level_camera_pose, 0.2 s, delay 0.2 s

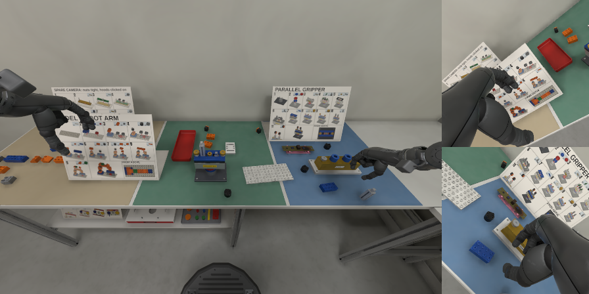R 507 470 342, 0 100 1, -27 -1 96, 18, tips 15 24 124, 15 71 125, 7 44 74, -10 41 66, -22 39 59. L -358 257 293, 0 100 0, 0 0 -100, 76, tips 15 -1 124, 24 -92 125, 6 -92 125, -10 -40 66, -22 -39 59. Base. Head 0 45. Camera 1472, 0 71 71, 100 0 0
R627618336500600501473499596018t500500500i500500500m500500500r500500500l500500500 L410564323500600500500500400076t500500500i500500500m500500500r500500500l500500500 B500500500 E500500

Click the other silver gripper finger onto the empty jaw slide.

R650623331500600500468500595018r500500499 L411564323500600500500500400076t500501500i500499500r500500499
